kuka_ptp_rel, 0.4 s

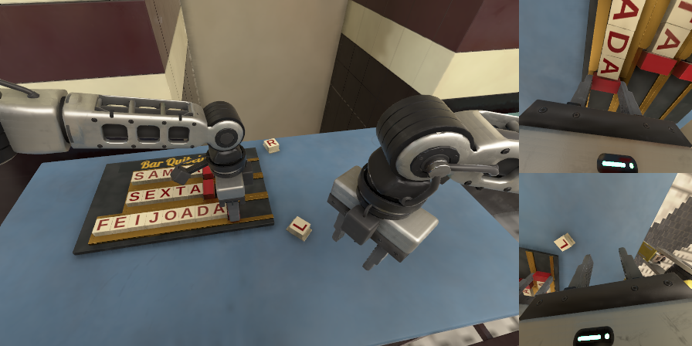R joints 74 48 -77 135 -97 98 139, 298 -146 121, 0 0 -100, -79 -61 0, 48. L joints 86 22 -104 93 86 -75 -8, 439 58 36, 0 -1 -100, 98 18 0, 45. Torso joints 412. Base. Head 0 46. Camera 120 0 467, 70 0 -72, 0 -100 0

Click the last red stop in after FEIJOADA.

R: PTP_REL {A1 0.01, A2 -0.01, A3 0.02, A4 -0.36, A5 0.09, A6 -0.03, A7 -0.33}
L: PTP_REL {A1 -1.22, A2 -0.45, A3 -0.42, A4 -1.23, A5 -0.78, A6 0.83, A7 -0.49}
L: GRIP(33.8)
